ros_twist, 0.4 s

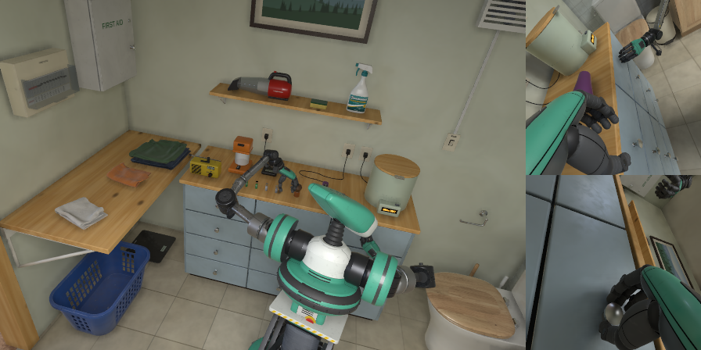R 683 -101 740, 97 25 -5, -19 84 50, 28, tips 15 27 124, 21 68 125, 4 71 125, -13 70 122, -27 72 109. L 485 350 1004, 1 0 -100, -52 86 0, 44, tips 15 -18 125, 21 -76 125, 4 -76 125, -12 -77 121, -28 -78 109. Base. Camera -970 -147 2011, 78 35 -52, 46 -88 10

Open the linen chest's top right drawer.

right_twist: {linear: {x: 0.000, y: 0.000, z: 0.000}, angular: {x: 0.00, y: 0.00, z: 0.00}}
right_gripper: {position: 0.000}
right_thumb: {thumb_x: 0.006, thumb_y: 0.058, thumb_z: -0.027}
right_index: {index_x: 0.000, index_y: -0.030, index_z: -0.012}
right_middle: {middle_x: 0.000, middle_y: -0.022, middle_z: -0.007}
right_ring: {ring_x: 0.000, ring_y: -0.014, ring_z: 0.000}
right_little: {little_x: 0.000, little_y: -0.012, little_z: 0.000}
left_twist: {linear: {x: 0.000, y: 0.000, z: 0.000}, angular: {x: 0.00, y: 0.00, z: 0.00}}
left_gripper: {position: 0.043}
left_thumb: {thumb_x: 0.000, thumb_y: 0.000, thumb_z: 0.000}
left_index: {index_x: 0.000, index_y: 0.000, index_z: 0.000}
left_middle: {middle_x: 0.000, middle_y: 0.000, middle_z: 0.000}
left_ring: {ring_x: 0.000, ring_y: 0.000, ring_z: 0.000}
left_little: {little_x: 0.000, little_y: 0.000, little_z: 0.000}
cmd_vel: {linear: {x: 0.000, y: 0.000}, angular: {z: -0.002}}
